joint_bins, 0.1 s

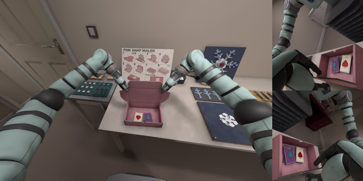R joints 77 40 -41 66 155 -119 -55, 553 -109 178, 7 26 -96, -68 72 14, 12, tips 13 22 104, 13 56 105, 5 37 62. L joints 76 44 -43 70 154 -115 -55, 547 119 177, 8 -26 -96, 65 75 -15, 13, tips 13 -21 105, 13 -57 105, 5 -37 63. Torso joints 199. Base. Camera 177 9 542, 71 8 -70, 10 -99 -2

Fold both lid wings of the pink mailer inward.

121 131 133 140 116 143 131 38 128 128 128 128 128 128 128 128 128 122 131 132 139 117 143 131 41 128 128 128 128 128 128 128 128 128 128 128 128 128
